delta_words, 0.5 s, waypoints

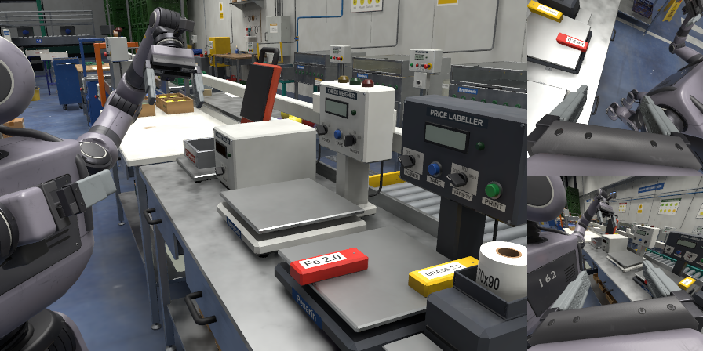R -240 184 535, 20 7 98, 95 -28 -17, 94. L -192 142 1024, 17 75 -64, -89 -16 -42, 94. Camera 543, -1 30 95, 100 3 0

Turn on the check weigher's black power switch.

R right 0 L right 122 down 44 away 83 tipnear 31 ccw 7 tipright 7
